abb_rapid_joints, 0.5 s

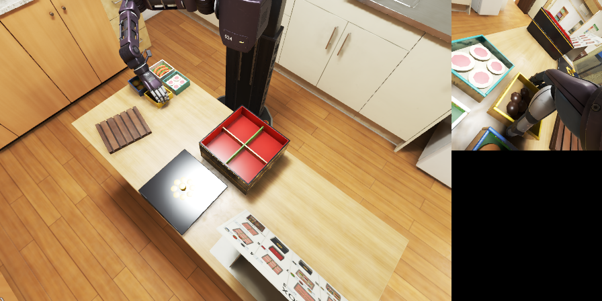R joints 72 75 -88 108 111 -52 -56, 409 -235 29, 0 0 -100, 23 97 0, 81, tips 13 -14 102, 18 92 103, 4 88 105, -10 88 102, -24 86 87. Torso joints 592. Base. Camera 926 357 879, -42 -20 -89, -46 89 2
MoveAbsJ [72.2,74.6,-88.0,108.5,111.2,-52.0,-55.9], vmax, fine, tool0;
g_MoveTo 80.6;
Set_thumb [12.7,-13.7,101.6];
Set_index [17.9,91.9,102.8];
Set_middle [3.7,88.5,105.0];
Set_ring [-10.2,88.4,102.0];
Set_little [-23.8,86.4,86.6];
Set_torso [592.3];
Set_base [0.0,0.0,0.0];

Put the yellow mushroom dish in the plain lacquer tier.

MoveAbsJ [73.5,75.2,-87.0,109.4,111.4,-53.8,-54.6], vmax, fine, tool0;
g_MoveTo 72.7;
Set_thumb [12.8,11.1,105.9];
Set_index [17.8,79.8,106.4];
Set_middle [3.6,81.2,106.4];
Set_ring [-10.3,84.4,102.7];
Set_little [-23.7,83.8,87.8];
Set_base [0.0,0.1,0.0];
